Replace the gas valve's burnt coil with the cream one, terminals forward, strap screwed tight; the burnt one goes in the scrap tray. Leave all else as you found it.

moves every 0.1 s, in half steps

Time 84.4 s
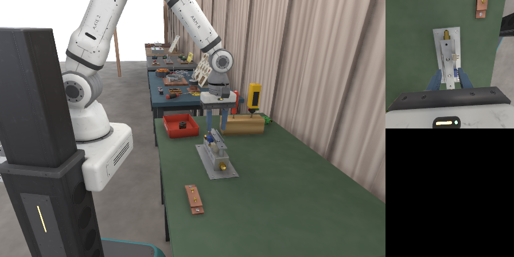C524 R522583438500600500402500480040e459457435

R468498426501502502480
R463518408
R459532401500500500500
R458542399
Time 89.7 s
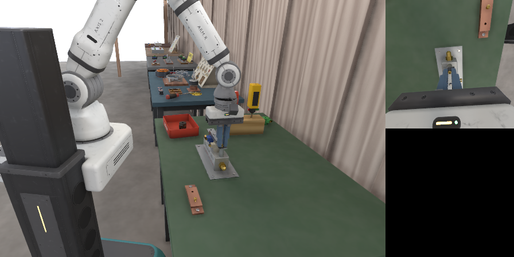C524 R526592424500600500402500481008e466461428

hold
hold
R500500500
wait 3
R500500500500500500512
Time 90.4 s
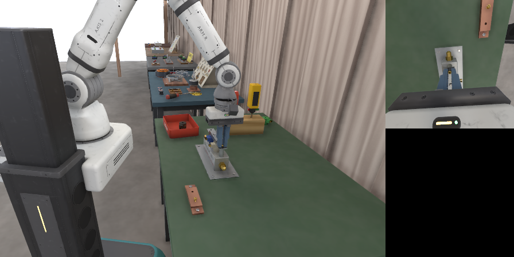C524 R527592424500600500402500481007e466461428

hold
hold
hold
hold
hold
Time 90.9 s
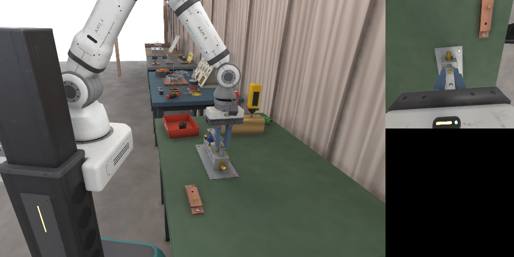C524 R526592424500600500402500481019e466461428

R500494500
R500482500
R495476489
R480482463
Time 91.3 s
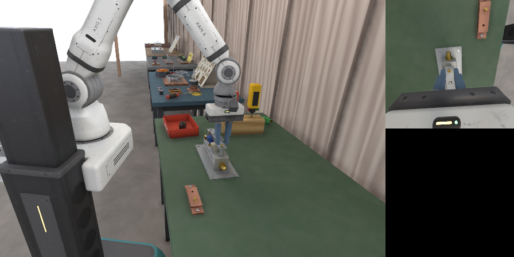C524 R526588422500600500402500480019e464460428

R466496436
R458510419
R455522414
R455532414
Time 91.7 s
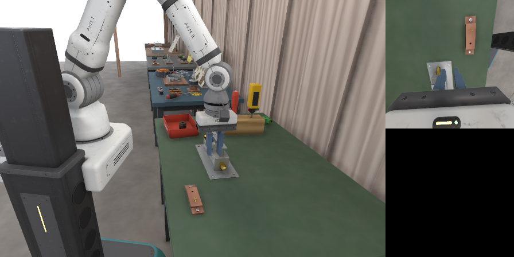C524 R518591406500600500402500481019e461459421

R457538418
R458544419
R460548422
R460552425
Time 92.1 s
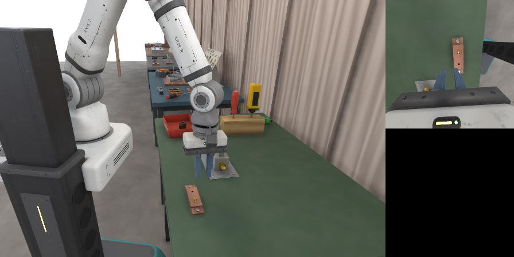C524 R509600389500600500402500481019e463462411

R466550436501500502500
R476538453
R486524471
hold
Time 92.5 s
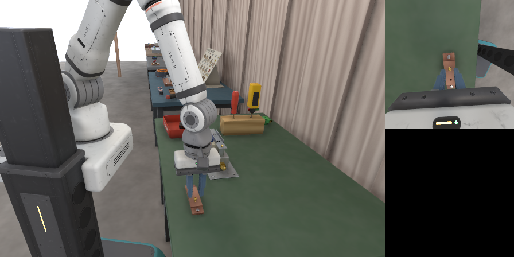C524 R505607380500600501402500481019e465466402

hold
hold
hold
R500506500
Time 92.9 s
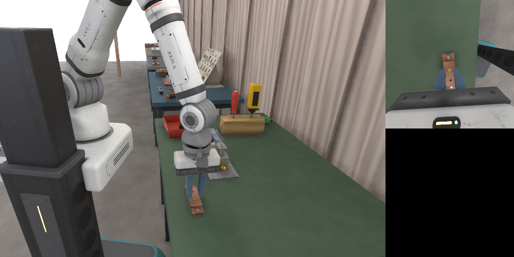C524 R505607380500600500402500481019e465467402

R500514500
R500518500
R500516500500500500480
R500510500
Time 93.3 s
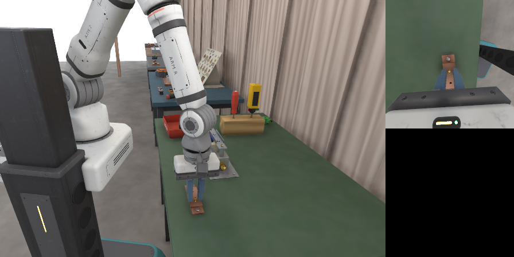C524 R505611380500600500402500481012e467468401

hold
R500502500
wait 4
R500496500
R500488500
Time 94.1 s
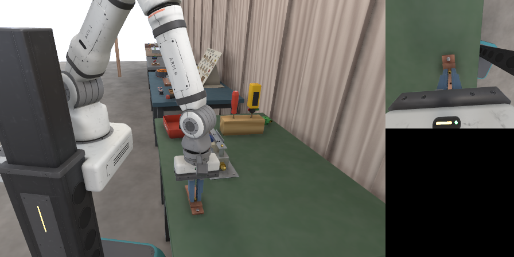C524 R505611380500600500402500481008e468469401

R501476504
R502468513
R507462540
R513456565
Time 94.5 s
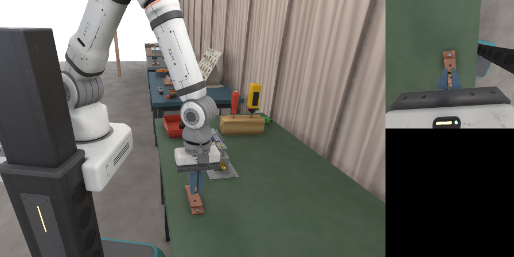C524 R505605383500600500402500481008e464465405

R518452586
R518452596500500500500
R519456600
R520460602500500500500
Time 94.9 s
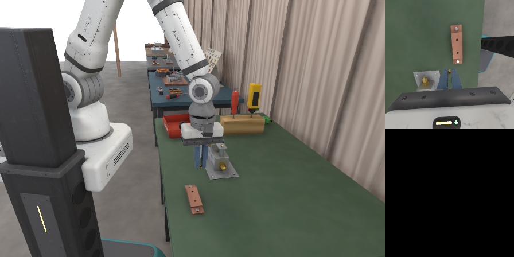C524 R509595402500600500402500481008e459459417

R521464603
R521466603
R521472603
R522476605
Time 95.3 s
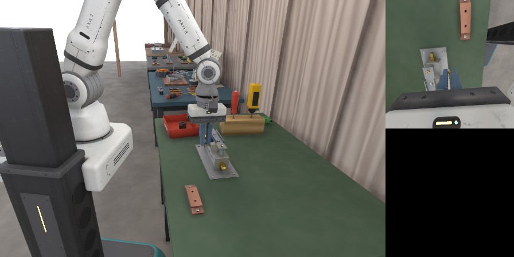C524 R513588423500600499402499481008e456456428

R522482608
R523484609
R523488609
R524492604
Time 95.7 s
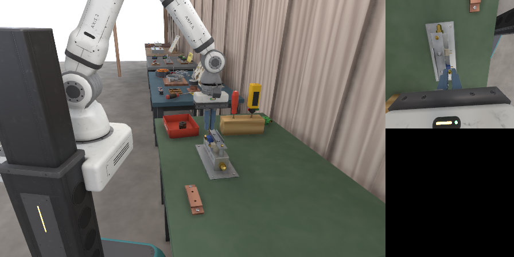C524 R517585446499600500402499481008e456456438

R517506577
R509516546
R504514519
hold
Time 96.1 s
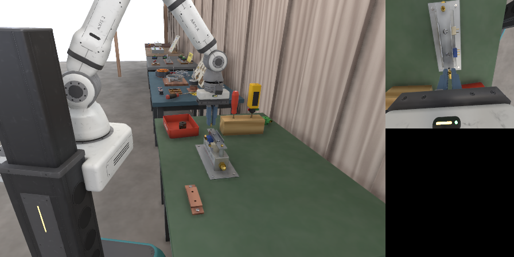C524 R519587457499600500402499481008e459458443

hold
R499500498499500498500
hold
R500500500
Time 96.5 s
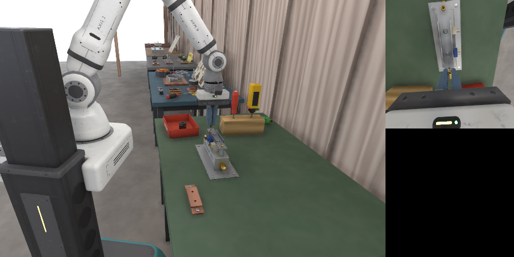C524 R519587457500600500402500481008e459458443

hold
R501506502
R501512502
R501516502
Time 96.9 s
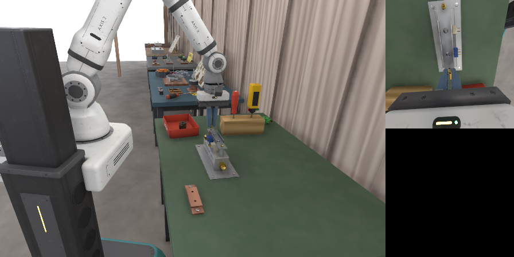C524 R519589457500600500402500481008e460458443

R500516500
R500516500
R500514500
R500510500
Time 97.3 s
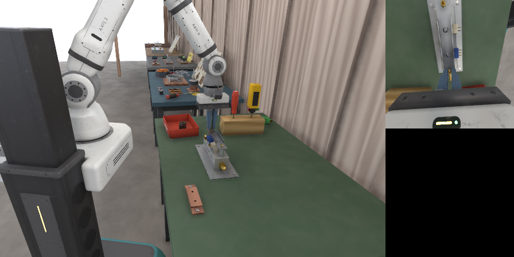C524 R519591457500600500402500481008e462459444

hold
hold
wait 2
R498506501
R500504500
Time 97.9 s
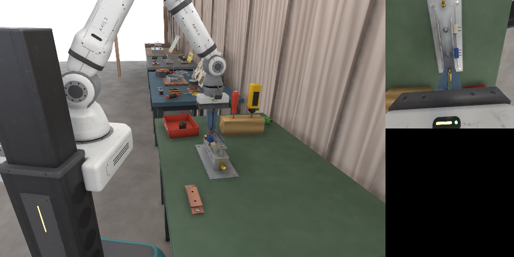C524 R519591457500600500402500481008e462459444

hold
hold
R500504497
R499504498
hold
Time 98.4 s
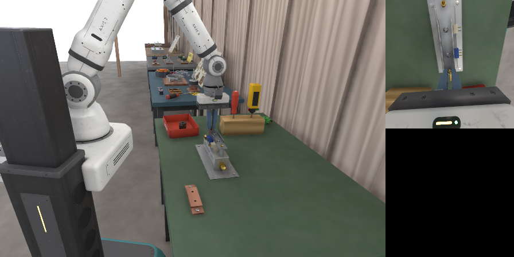C524 R519591457500600500402500481008e462459444

R496504498
R496504501
hold
R497504502
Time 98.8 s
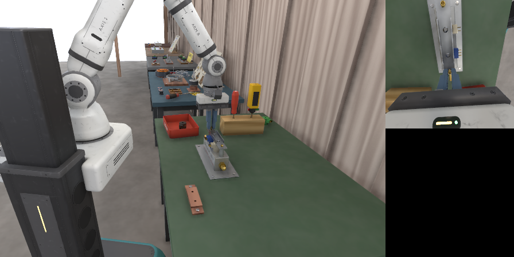C524 R519591457501600500402500481008e462459444

R500504503
R501504504
hold
R504504505
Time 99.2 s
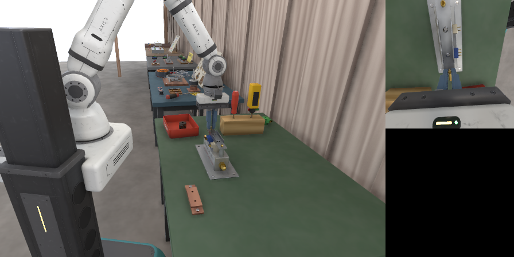C524 R519591457500600499402500481008e462459444

R505504504
R507504502
R506504501
R504504499
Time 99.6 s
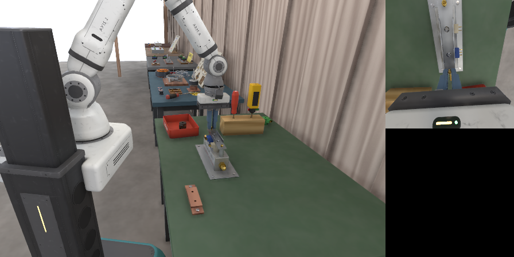C524 R520591457500600500402499481008e462460444

R503502498
R501504494
hold
R498504494
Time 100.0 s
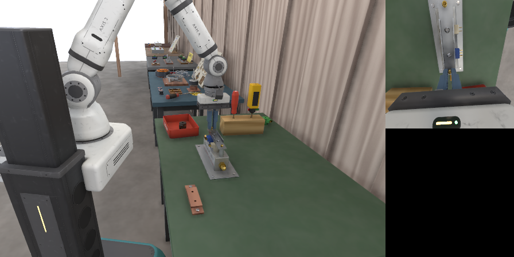C524 R520591457500600500402500481008e462460443

R494504495
hold
R492504499
R493504500
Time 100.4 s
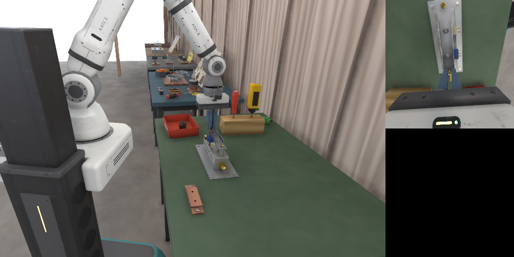C524 R519591457501600500402500481008e462459443

R494504502
R496504505
R498504507
R498504507
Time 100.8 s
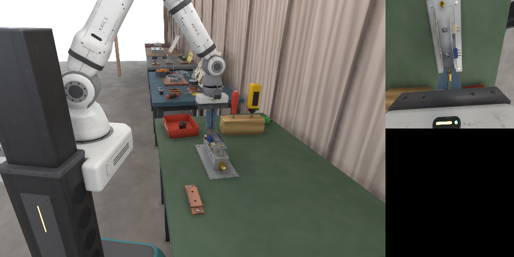C524 R519591457500600499402500481008e461459444

R500504507
R502504506
R505504506
R505504506
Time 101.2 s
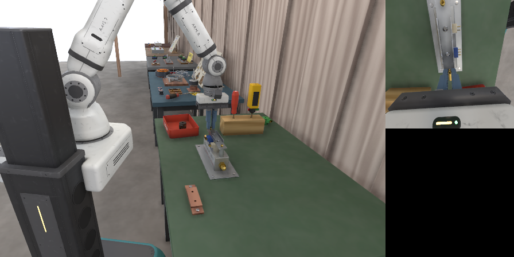C524 R519591458500600499402500481008e462459444

R506504505
R507504502
hold
R504504499
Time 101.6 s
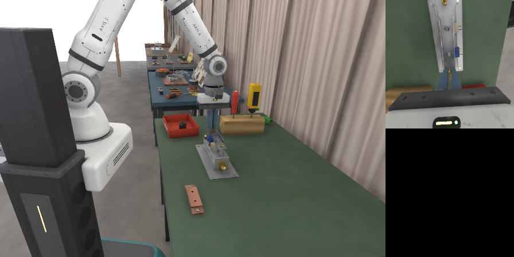C524 R520591458500600499402499481008e462460444

R503504498
R502504493
hold
R501504492
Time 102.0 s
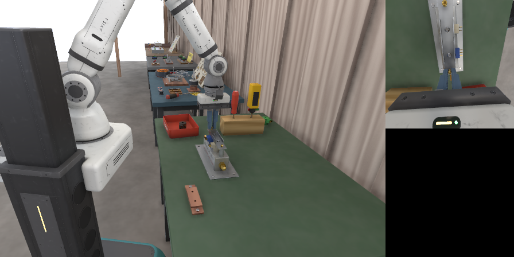C524 R520591457500600500402500481008e462460444

R500504493
R496504495
R495502496
R493504498
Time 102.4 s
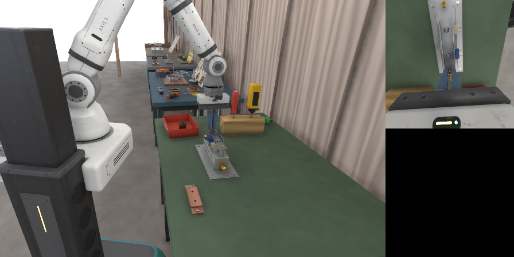C524 R520591457500600500402500481008e462459443

R493504498
R496504501
R497504502
R500504503
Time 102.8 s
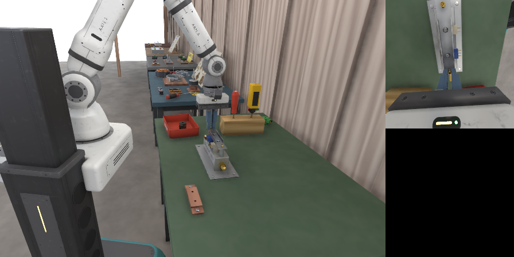C524 R519591457500600499402500481008e462459444

R502504503501502502500
R501504504501504502500
hold
R500500500
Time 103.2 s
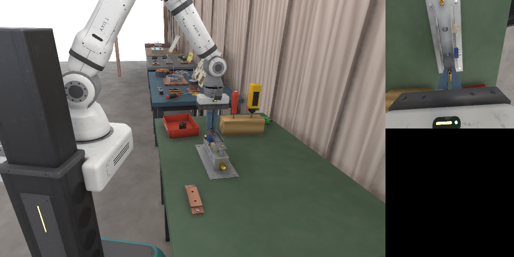C524 R519591457500600500402499482008e462460444

R502500499
R502502499
R502504499
R503504500
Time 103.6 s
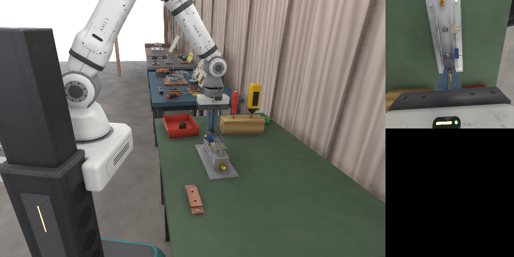C524 R519592457499600500402499482008e463460444

R500506500
R500506500
R500504500
R500506500
hold
R500508500
R500506500
hold
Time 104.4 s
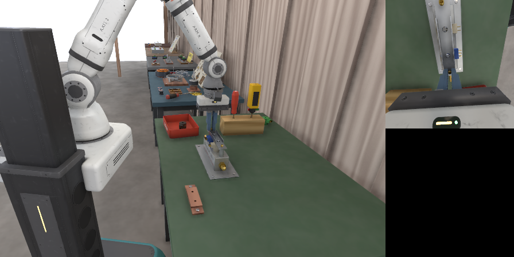C524 R519592457500600500402500482008e463460444

R500504500
hold
R500500500
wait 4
R500500500500500500512
hold
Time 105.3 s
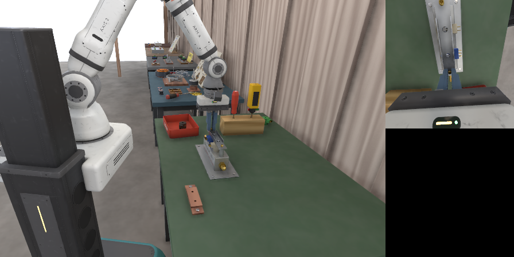C524 R519592457500600500402500482008e463460444

hold
hold
R501492502
R504478502
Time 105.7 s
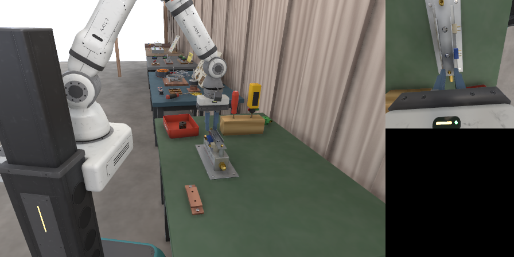C524 R519592457500600500402500482020e463460444

R520468517508504501500
R547468540522508503500
R573476558534512505540
R587480568539514509540
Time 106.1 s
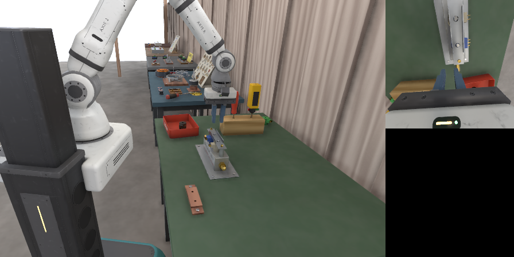C524 R528586464498599513401500487020e465461443

R590480573540514510540
R590480575542514509540
R592480574542514509540
R590478573540514510540
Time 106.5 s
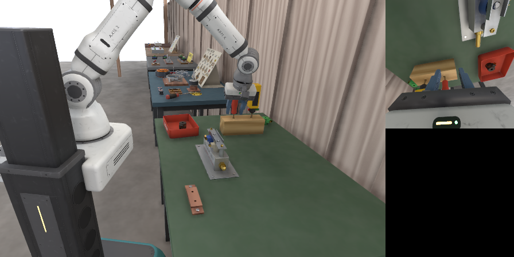C524 R546582479494591540400495496048e477470443

R590478573539514513540
R590478573541514515533
R584482567538512512500
R573490556533510511500
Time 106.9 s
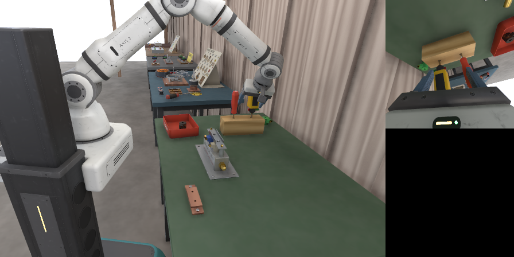C524 R564577494490577564401485502084e491484444

R548496539523506508500
R523500518
hold
hold
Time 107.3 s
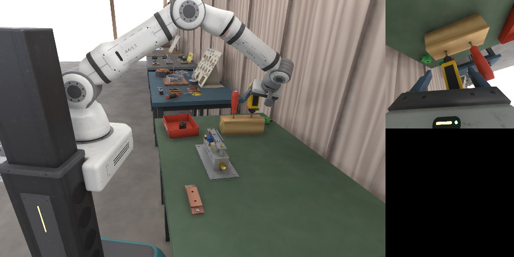C524 R571577499489569571402481503090e496491444

hold
R501506504500502500485
R499512513
R498524524
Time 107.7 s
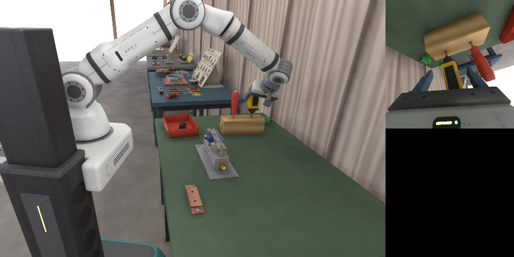C524 R570578500490569571402481504079e496492445

R498532534
R496534538
R497532537
R497524527500502500500
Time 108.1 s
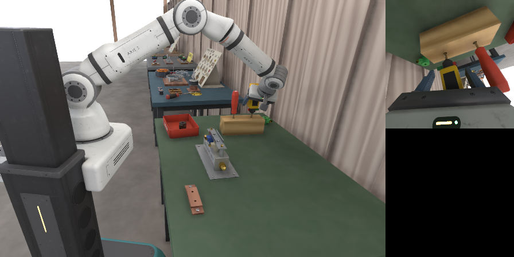C524 R570584507490569571402481504075e497495449

R499514518500502500474
R499508508
hold
hold
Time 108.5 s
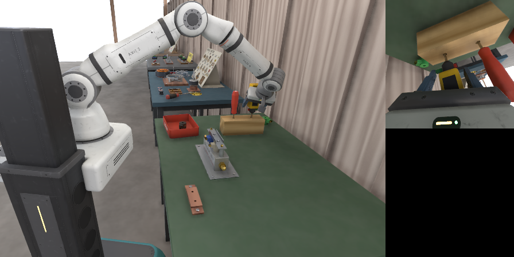C524 R570587509490569571402481505064e498496450

hold
hold
R500500500
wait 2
R500492500500500500525
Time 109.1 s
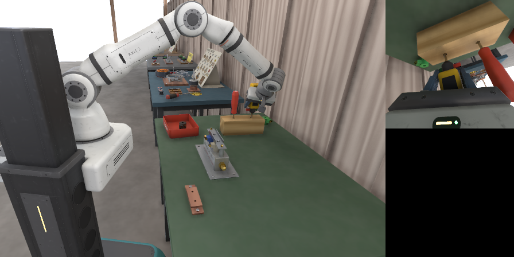C524 R570587509490569571402481505049e498496450

R500482500
R500468500497498500500
R499460498490498497500
R499460496470492490500
